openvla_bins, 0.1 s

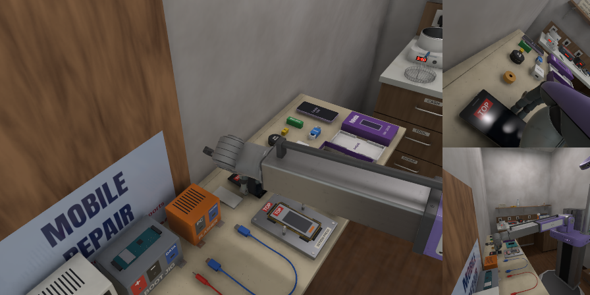R 94 101 959, 6 76 65, 67 -51 54, 53, tips 15 10 122, 24 78 123, 6 77 123, -9 31 78, -19 32 70. Base. Camera 1618, -5 -76 -65

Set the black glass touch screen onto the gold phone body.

128 128 128 128 128 128 98 129 135 126 128 126 127 128 125 127 129 127 126 129 127 126 128 128 128
